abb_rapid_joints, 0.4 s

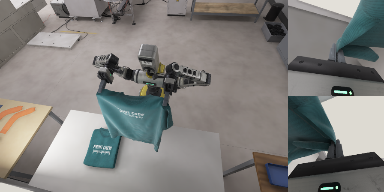R joints 151 35 -95 85 -100 76 -38, 498 -170 765, 96 1 -26, 26 0 96, 3. L joints 152 39 -96 87 -100 76 -39, 494 194 764, 97 1 -26, -26 -1 -97, 3. Torso joints 485. Base. Camera 898 243 1391, -55 -22 -81, -28 96 -6
T_ROB_R: MoveAbsJ [150.6,35.4,-95.2,85.3,-100.4,75.6,-38.3], vmax, fine, tool0;
T_ROB_R: g_MoveTo 2.6;
T_ROB_L: MoveAbsJ [151.7,38.5,-96.1,86.9,-100.3,75.6,-39.2], vmax, fine, tool0;
T_ROB_L: g_MoveTo 2.6;
Set_torso [484.6];
Set_base [0.0,0.0,0.0];

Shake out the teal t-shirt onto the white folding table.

T_ROB_R: MoveAbsJ [150.7,35.5,-95.2,85.4,-100.4,75.5,-38.4], vmax, fine, tool0;
T_ROB_R: g_MoveTo 1.1;
T_ROB_L: MoveAbsJ [151.7,38.4,-96.2,86.9,-100.4,75.7,-39.1], vmax, fine, tool0;
T_ROB_L: g_MoveTo 0.0;
Set_base [0.0,0.0,10.2];
